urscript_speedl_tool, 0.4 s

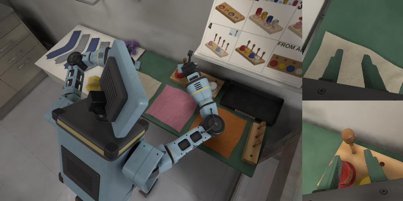R 88 902 770, -1 67 74, 100 -1 2, 40. L -229 915 796, 15 90 40, 93 0 -36, 34. Base. Camera 1813, -13 85 50, 99 15 0

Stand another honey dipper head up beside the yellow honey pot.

speedl(in_tool([-0.048, 0.001, -0.064, -0.06, 0.00, 0.08]), a=5) # right
rq_move(169) # right
speedl(in_tool([0.000, 0.000, 0.000, 0.00, 0.00, 0.00]), a=5) # left
rq_move(175) # left
set_base([0.000, 0.000, 0.000])
